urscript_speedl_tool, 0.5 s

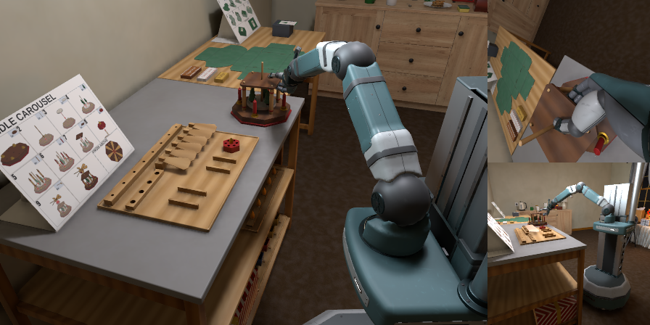R 114 587 1422, -67 21 72, 56 77 30, 23, tips 18 17 121, 21 61 125, 5 50 119. Base. Camera 1486, 0 56 83, 100 1 0

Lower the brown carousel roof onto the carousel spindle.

speedl(in_tool([-0.012, 0.012, -0.080, -0.03, 0.04, 0.01]), a=5)
rq_move(196)
set_thumb([0.000, 0.000, 0.000])
set_index([0.000, 0.000, 0.000])
set_middle([0.000, 0.000, 0.000])
set_base([0.000, 0.000, 0.000])
